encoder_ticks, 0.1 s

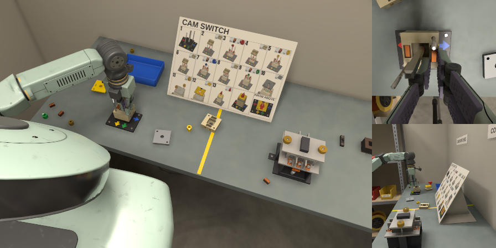R joints -72 108 79 118 71 88 -38, 645 67 88, 6 -1 -100, -16 -99 0, 10. Torso joints 580. Base. Camera 24 -224 885, 59 7 -80, 16 -99 2
1228,3280,2951,3389,2856,3049,1611,10,580,0,0,2048

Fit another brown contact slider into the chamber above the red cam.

1232,3279,2957,3386,2859,3048,1609,9,580,0,0,2048
